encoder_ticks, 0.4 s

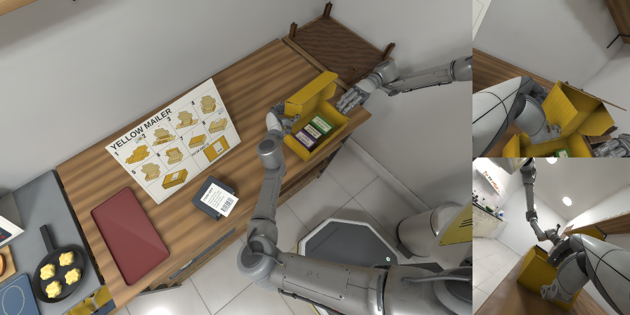R joints 42 51 -91 55 8 76 38, 557 -245 64, 1 72 -70, -1 70 72, 48, tips 13 19 134, 25 82 136, 6 84 136, -11 84 132. L joints 34 34 -63 83 -15 1 142, 651 -18 150, -3 -94 -34, -100 2 2, 30, tips 14 -25 133, 24 -74 135, 7 -69 136, -11 -68 131. Torso joints 836. Base. Camera 311 451 916, 37 -22 -90, -59 -80 -5
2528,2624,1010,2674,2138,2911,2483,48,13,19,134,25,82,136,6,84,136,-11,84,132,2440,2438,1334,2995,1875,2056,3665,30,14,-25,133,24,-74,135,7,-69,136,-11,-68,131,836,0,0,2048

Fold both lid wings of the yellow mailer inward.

2529,2621,1004,2671,2132,2896,2488,33,14,19,134,25,81,135,6,64,131,-11,83,132,2444,2434,1333,2986,1878,2058,3664,16,15,-34,132,24,-68,134,6,-62,134,-11,-65,131,835,0,0,2048
